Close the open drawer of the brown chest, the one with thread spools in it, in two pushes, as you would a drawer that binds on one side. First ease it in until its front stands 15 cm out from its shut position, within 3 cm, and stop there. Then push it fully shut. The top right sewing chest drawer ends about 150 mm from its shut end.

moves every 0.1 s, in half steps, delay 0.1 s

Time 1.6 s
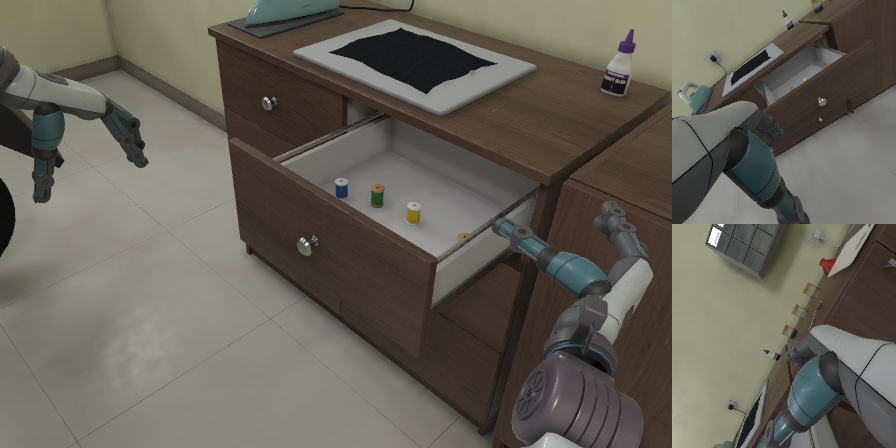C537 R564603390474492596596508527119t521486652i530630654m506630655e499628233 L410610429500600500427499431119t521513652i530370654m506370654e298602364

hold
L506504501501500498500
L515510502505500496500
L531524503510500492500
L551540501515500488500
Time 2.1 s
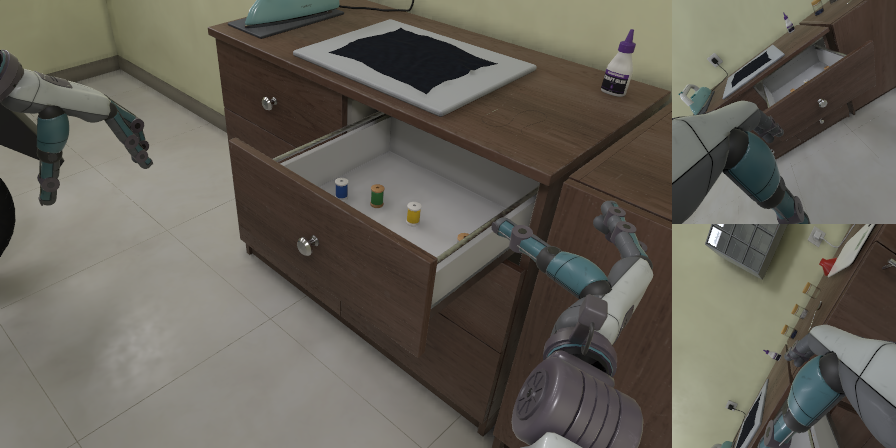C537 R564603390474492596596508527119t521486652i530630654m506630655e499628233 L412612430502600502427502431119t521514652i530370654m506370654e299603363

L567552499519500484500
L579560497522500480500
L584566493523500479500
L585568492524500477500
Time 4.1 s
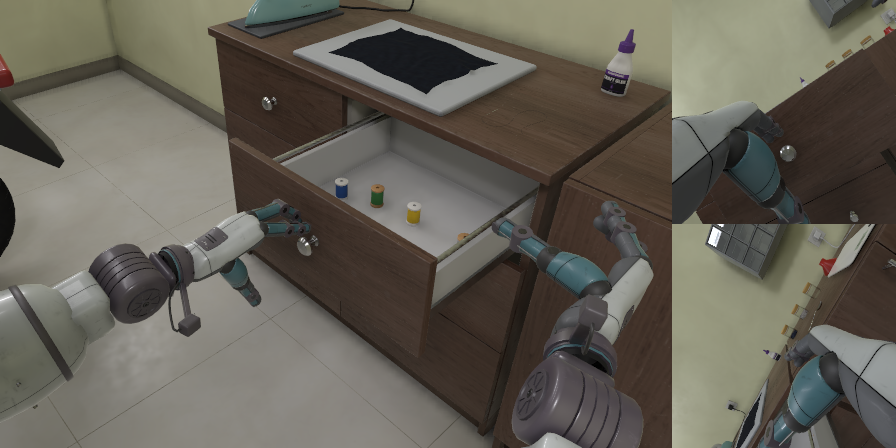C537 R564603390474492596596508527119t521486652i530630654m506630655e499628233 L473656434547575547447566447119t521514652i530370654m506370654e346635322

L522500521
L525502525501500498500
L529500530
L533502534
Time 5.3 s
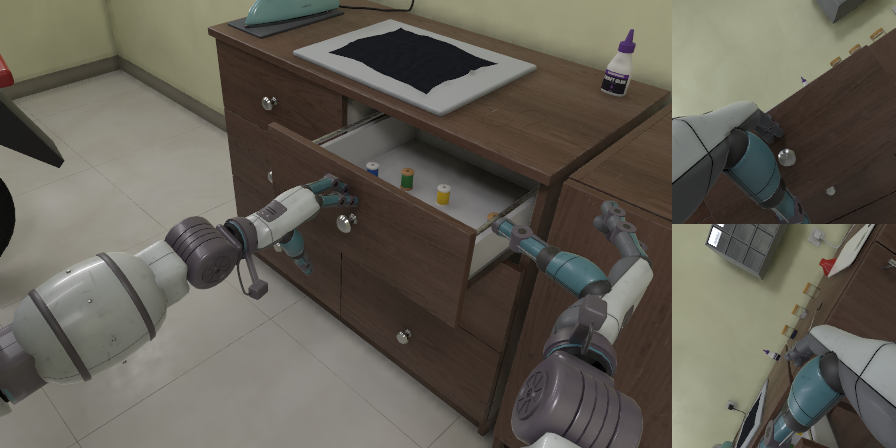C537 R564603390474492596596508527119t521486652i530630654m506630655e498629233 L495656455549572549448569449119t521514652i530371654m506370655e366639341

L541502540i499497499
L536500534
L528500527
L521500520i500496499
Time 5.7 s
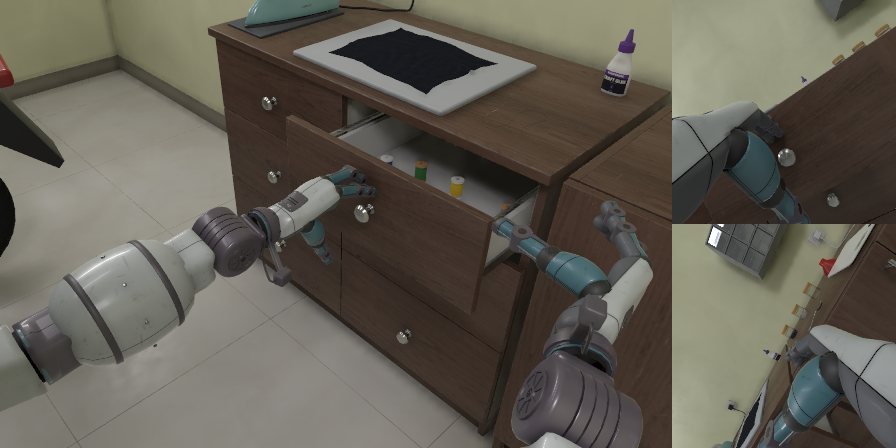C537 R564603390474492596596508527119t521486652i530630654m506630655e498629233 L503657462550571549449570450119t521514652i530371654m506370655e375638349

L511500512i500496498
L504500505
L495500497i500495498
L487500490i500499500
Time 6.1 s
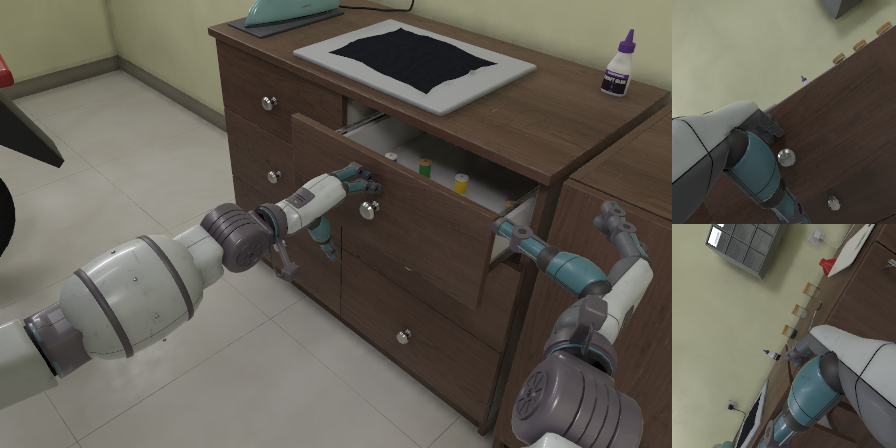C537 R564603390474492596596508527119t521486652i530630654m506630655e499628233 L505657464550572549449570450119t521514652i530370653m506370655e377638351

L483500485
L485500486
L491500492i500501501
hold
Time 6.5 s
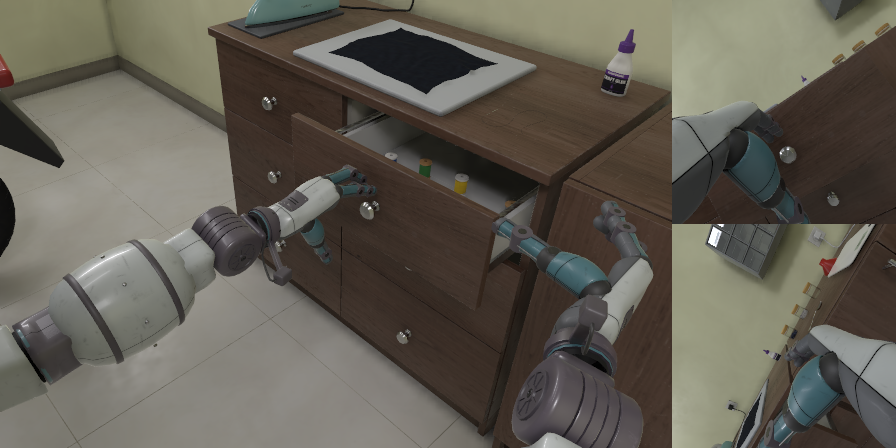C537 R564603390474492596596508527119t521486652i530630654m506630655e499628233 L502657461549572549449570449119t521514652i530370653m506370655e375638349

hold
hold
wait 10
L506500506
L513500513
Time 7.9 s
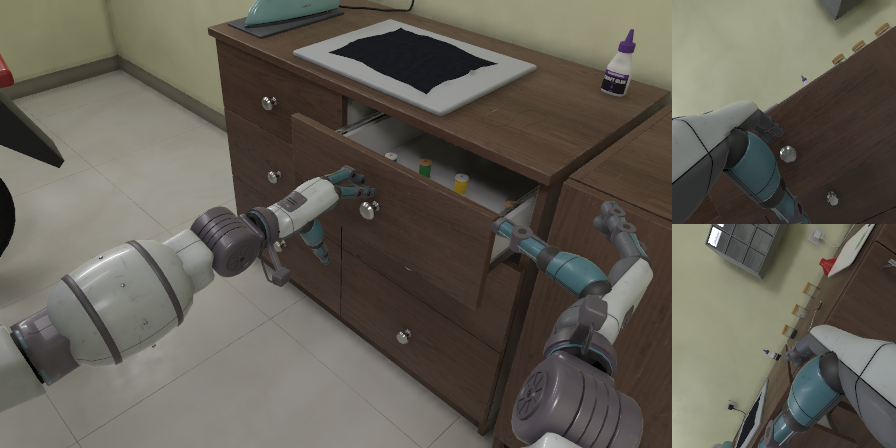C537 R564603390474492596596508527119t521486652i530630654m506630655e499628233 L502657461549572549449569449119t521514652i530370653m506370655e374638348

L521500520
L526500526501500498500
L534500533
L541502540
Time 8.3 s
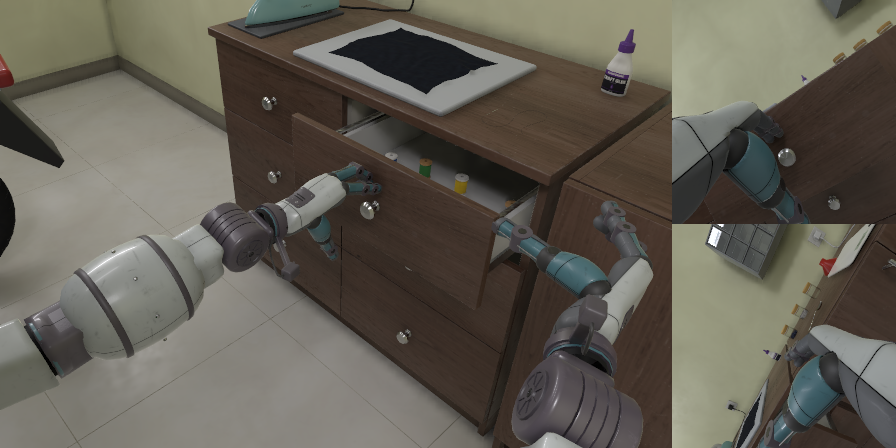C537 R564603390474492596596508527119t521486652i530630654m506630655e499629233 L505657465550571549449570450119t521514652i530372654m506370655e378638352

L550502548500500500500
L554504553i501497499
L556504554500500500500i501496499
L554502553503500499500
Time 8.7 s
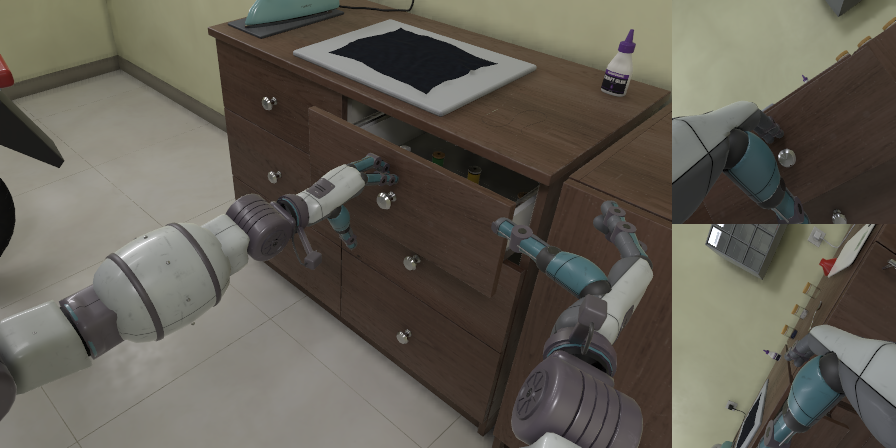C537 R564603390474492596596508527119t521486652i530630654m506630655e498629233 L515657473551570550450571451119t521514652i530372654m506370655e387636360

L552502549i500496499m500498500
L548500544
L541500537i500495498
L533500530500500500500
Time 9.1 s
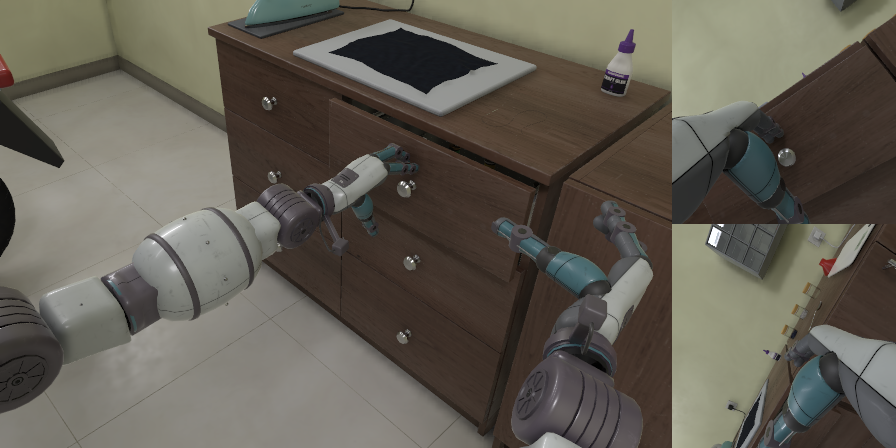C537 R564603390474492596596508527119t521486652i530630654m506630655e498629233 L525657483552569551451573452119t521514652i530371654m506370655e399632369

L526500526
L524500522m500498499
L521500520500500500500i501496499
L515500514i501500500m500501500
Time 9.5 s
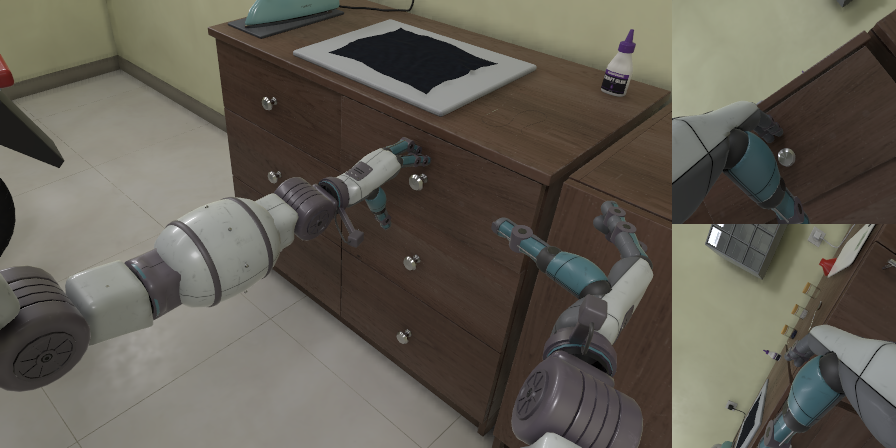C537 R564603390474492596596508527119t521486652i530630654m506630655e498629233 L531657489552568551451573452119t521514652i530368653m506369654e405629374

Li501500500
L509504508i500499500
Li500497499
Lm500498500
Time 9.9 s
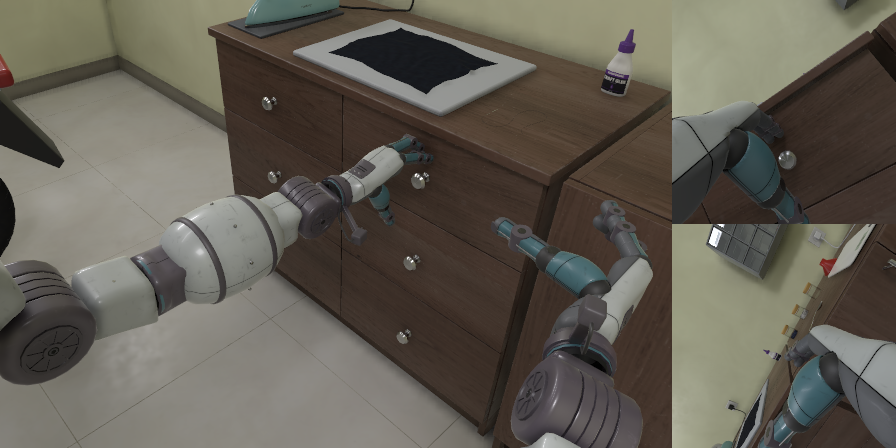C537 R564603390474491596596507527119t521486652i530630654m506630655e499628233 L532656490554567552452575453119t521514652i530372654m506371655e406629375

L506506506i500496498
L498506499
L487504487m500497500
L464500466i500497499
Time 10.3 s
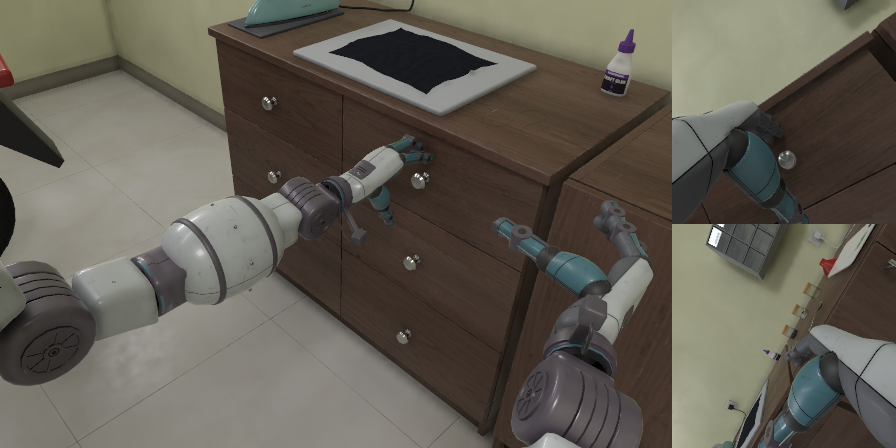C537 R564603390474492596596508527119t521486652i530630654m506630655e499628233 L532657490553567552452574453119t521514652i530370653m506370655e406629374

L444492446i500501501m501500500
L430484435m500501500
L429478432
L432476435
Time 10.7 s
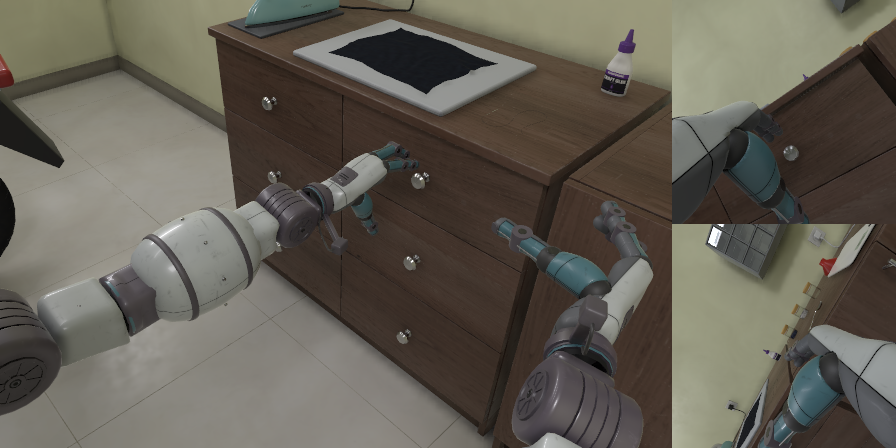C537 R564603390474491596596508527119t521486652i530630654m506630655e499628233 L521655480552568551451573452119t521514652i530369653m506369655e395634365

L440476442
L455480458
L472488473
L489494488
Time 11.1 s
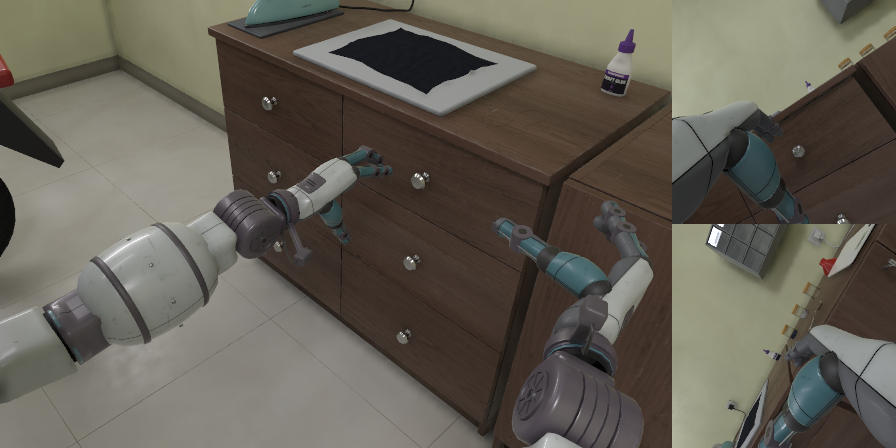C537 R564603390474491596596508527119t521486652i530630654m506630655e499628233 L509651468552569551451573452119t521514652i530370653m506369655e381638354

hold
hold
L500500500
hold
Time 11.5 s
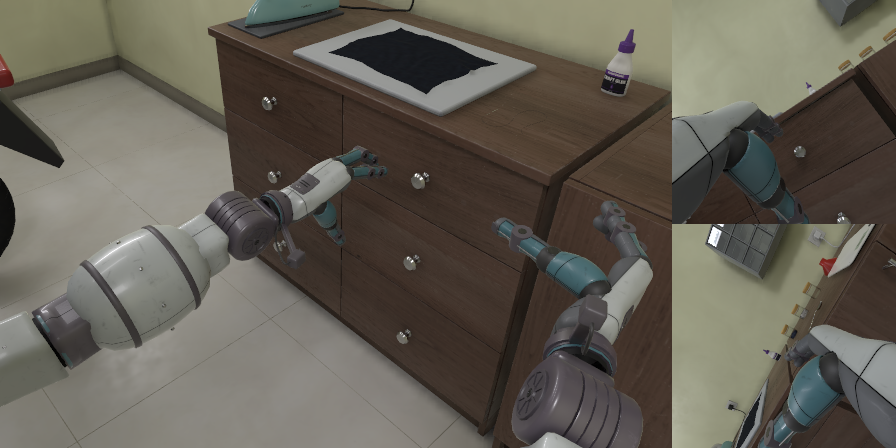C537 R564603390474492596596508527119t521486652i530630654m506630655e499628233 L507650467552568551451573452119t521514652i530370653m506369655e380638353

hold
hold
hold
hold
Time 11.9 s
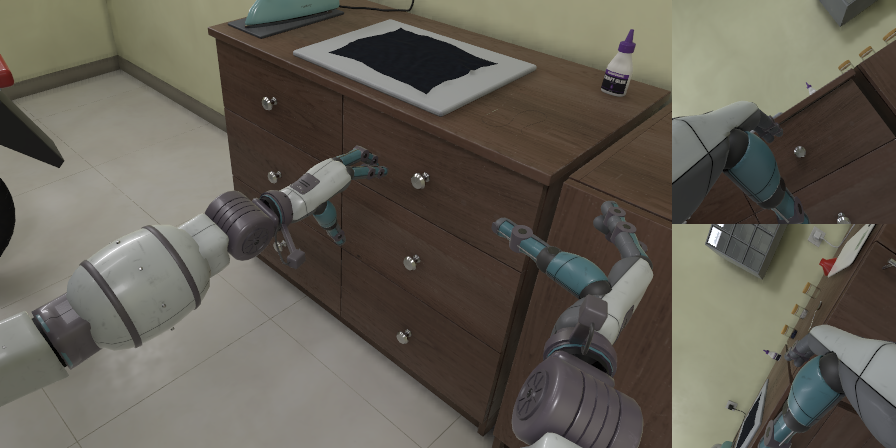C537 R564603390474492596596508527119t521486652i530630654m506630655e499628233 L507650467552568551451573452119t521514652i530370653m506369655e380638353

hold
hold
hold
hold
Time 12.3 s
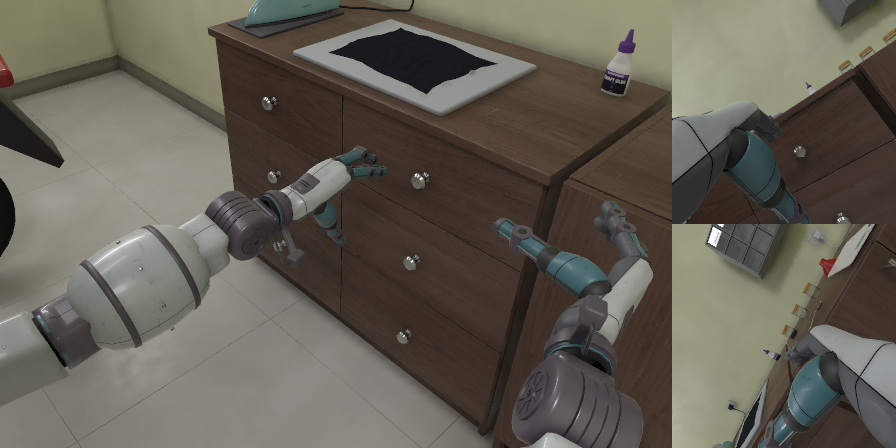C537 R564603390474492596596508527119t521486652i530630654m506630655e499628233 L507650467552568551451573452119t521514652i530370653m506369655e380638353

done
